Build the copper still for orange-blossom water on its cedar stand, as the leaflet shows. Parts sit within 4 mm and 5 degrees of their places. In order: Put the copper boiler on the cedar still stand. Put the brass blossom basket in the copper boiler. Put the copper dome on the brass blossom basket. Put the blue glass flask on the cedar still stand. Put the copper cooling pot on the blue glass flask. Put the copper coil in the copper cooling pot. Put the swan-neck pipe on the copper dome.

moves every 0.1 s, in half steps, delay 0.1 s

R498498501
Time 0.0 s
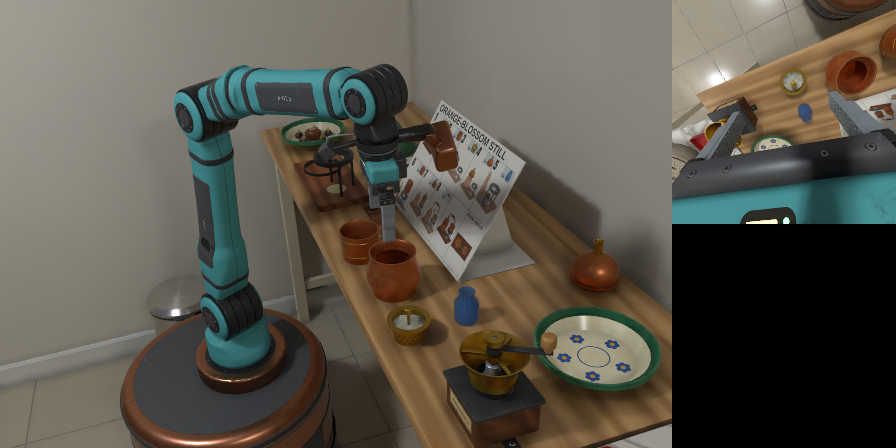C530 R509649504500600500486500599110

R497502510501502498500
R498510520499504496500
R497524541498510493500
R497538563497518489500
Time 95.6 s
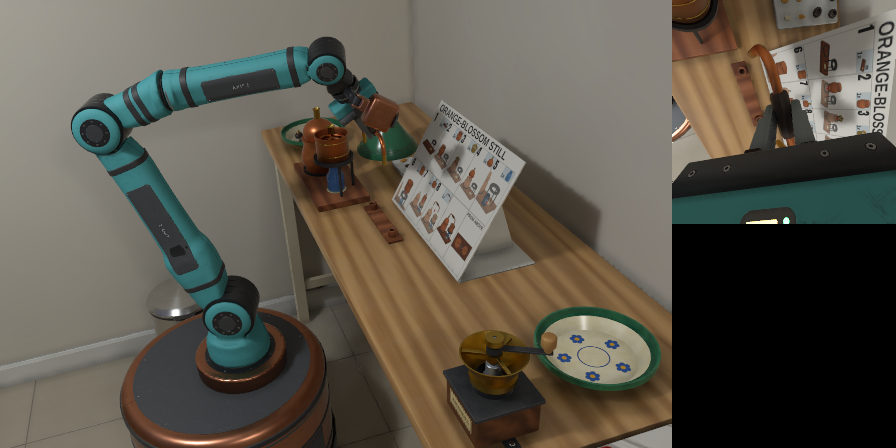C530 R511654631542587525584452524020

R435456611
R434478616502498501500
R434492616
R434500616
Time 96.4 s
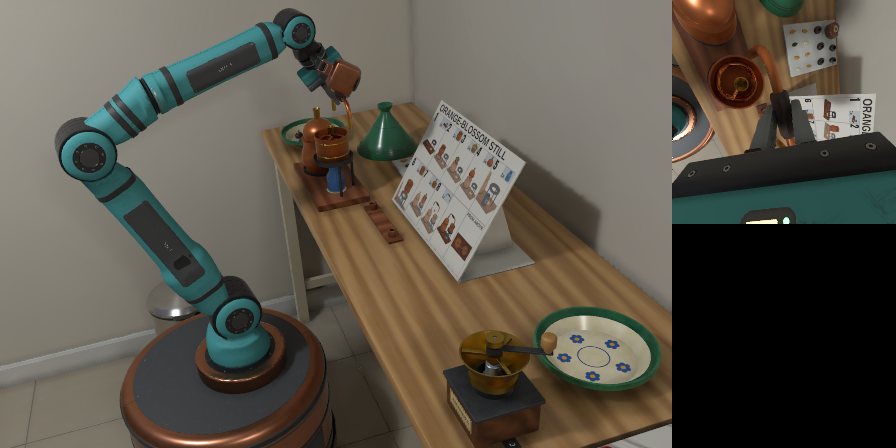C530 R491647666542587525584452524020

R441514604
R449514592
R461516572
R471518552
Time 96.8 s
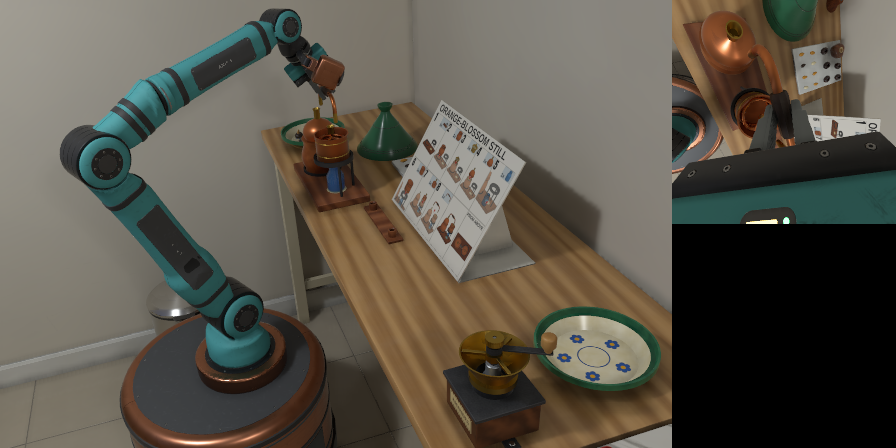C530 R482649681542587526584452524020

R483516532
R489510518
hold
hold
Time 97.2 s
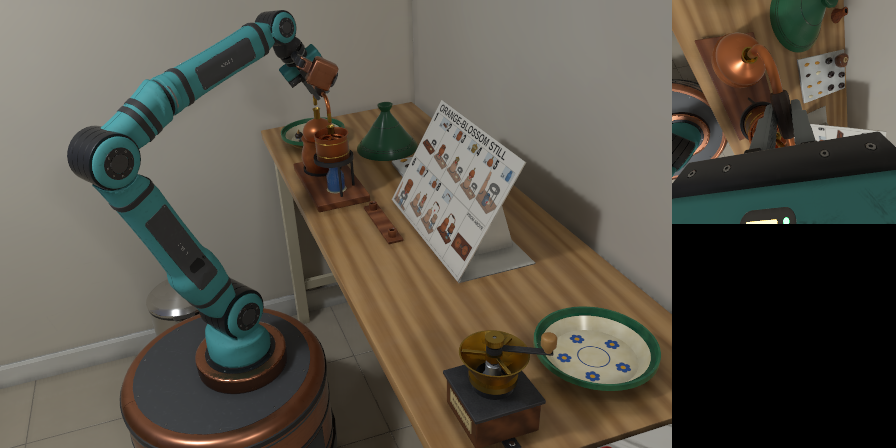C530 R479651687542587526584452525020

hold
hold
R501506498502498501500
R502512499
R503518497
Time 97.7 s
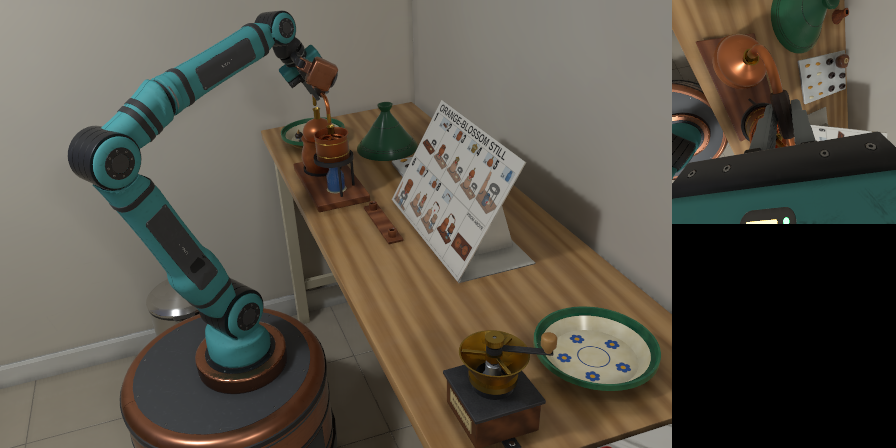C530 R479652687541587527584452525020

R502520499
R500520500
R498520499
R498518499
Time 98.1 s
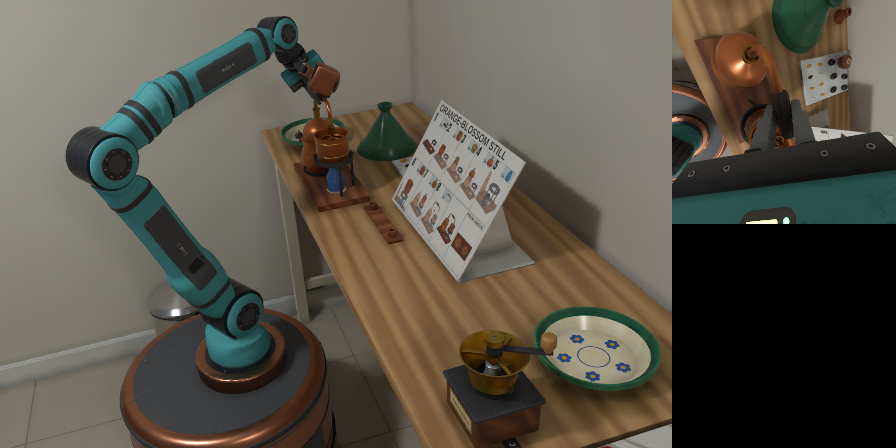C530 R480655686541587527584452525020

R498516499
hold
hold
hold
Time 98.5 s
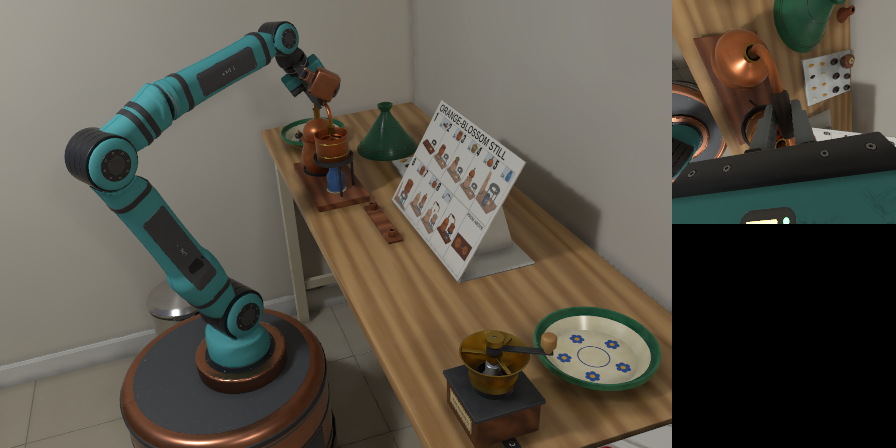C530 R480658686541587527584452525020

R498500501500500500522
hold
hold
hold
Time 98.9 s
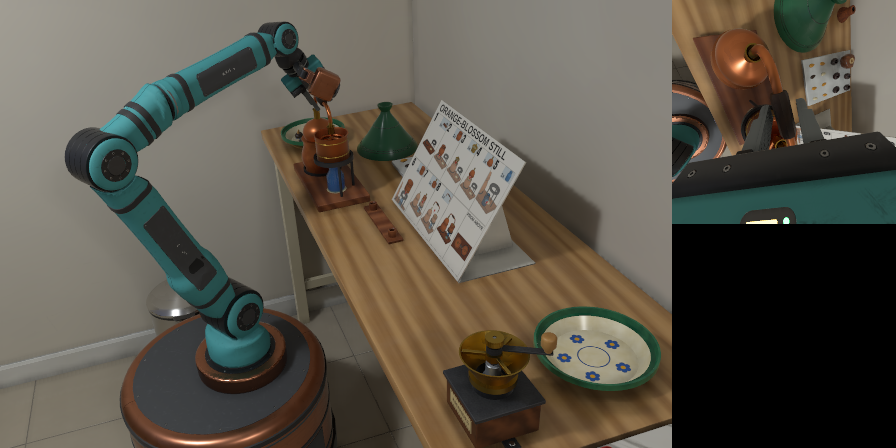C530 R480658686541587527584452525042

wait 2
R493486496
R485472494
R473452486
R464438479500500500540
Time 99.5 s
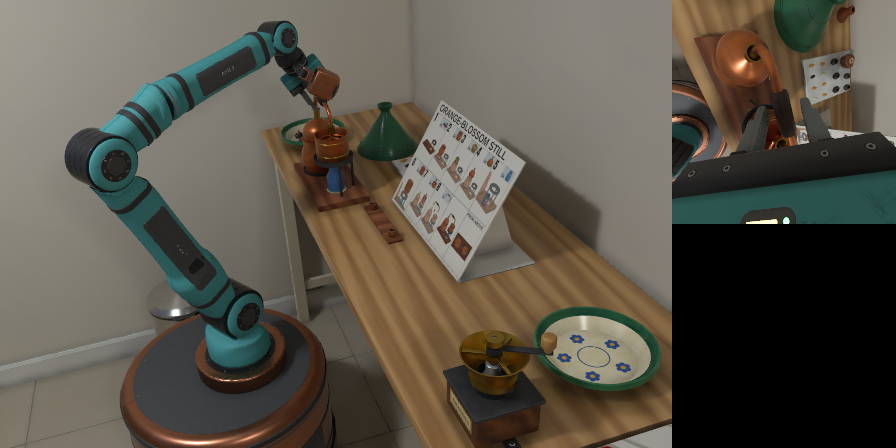C530 R479656686541587527584452525042

R450434465500500500540
R437438451500500500540
R424448437500500500540
R420458430500500500525
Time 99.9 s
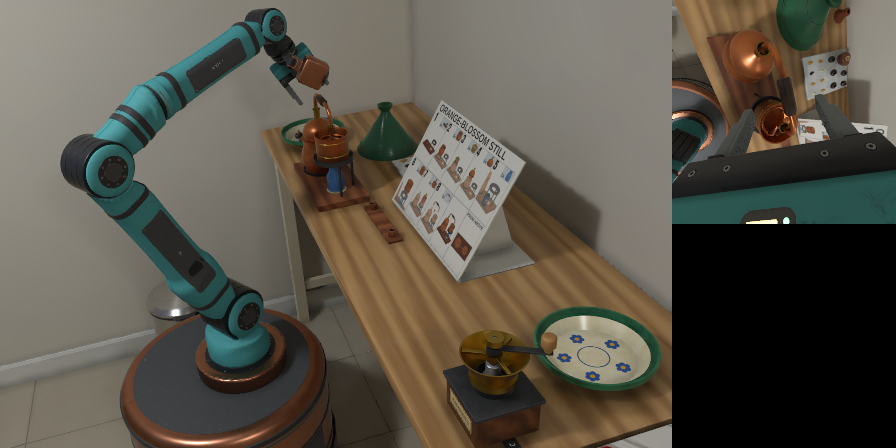C530 R471646680542587527584452525095

R426466431
R436474438
R453482453
R466488467
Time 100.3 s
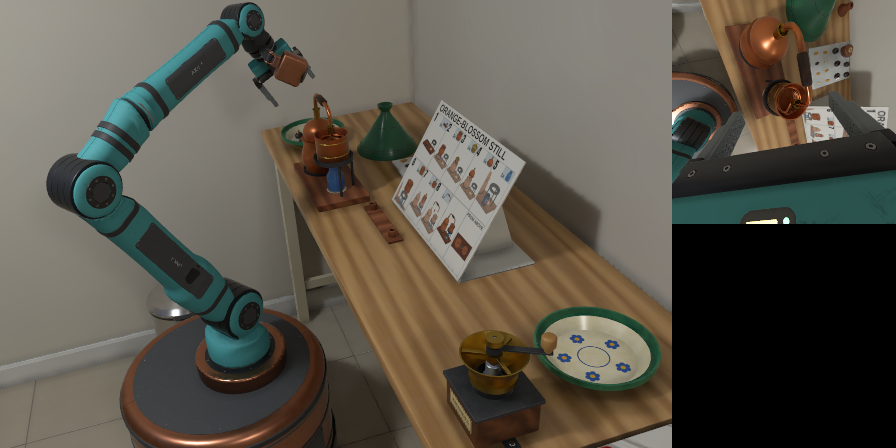C530 R460641669542587527584452525110

hold
R490496493
hold
hold
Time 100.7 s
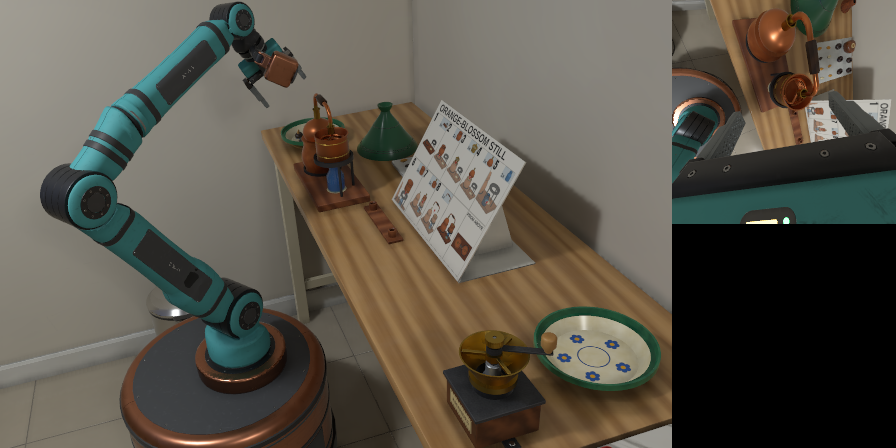C530 R457640666542587527584452525110

hold
hold
hold
R501500504
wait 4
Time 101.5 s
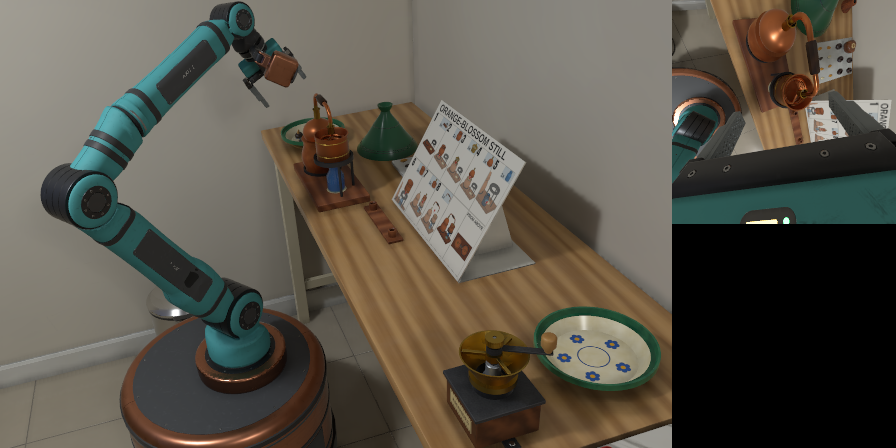C530 R457640666541587527584452525110

hold
hold
hold
hold
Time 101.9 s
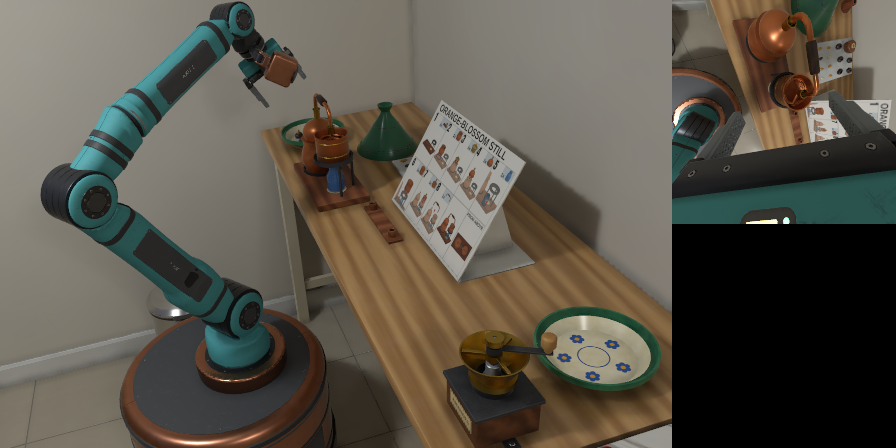C530 R457640666541587527584452525110

hold
hold
hold
hold
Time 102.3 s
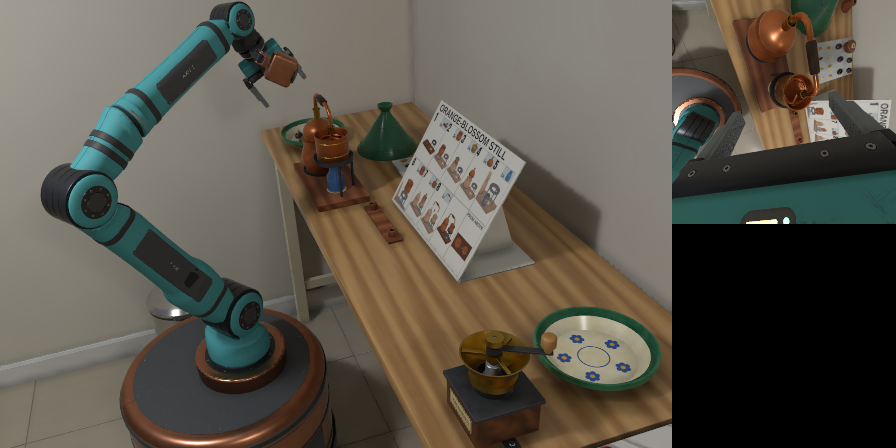C530 R457640666541587527584452525110

done
